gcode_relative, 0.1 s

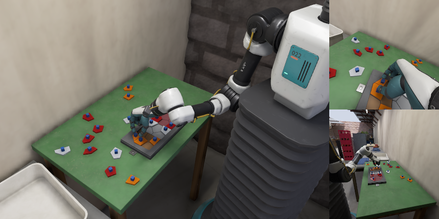R 403 -370 921, 26 4 -96, 23 -97 3, 11, tips 14 28 124, 15 65 126, 7 44 68, -10 41 61, -22 41 54. Base. Camera 825 344 1726, -47 -61 -64, -81 59 3

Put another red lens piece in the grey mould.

G91 G1 X7.7 Y-18.9 Z1.6 A0.0 B0.8 C-1.0 S12.4
M100 (ring) 0.0 0.3 1.0
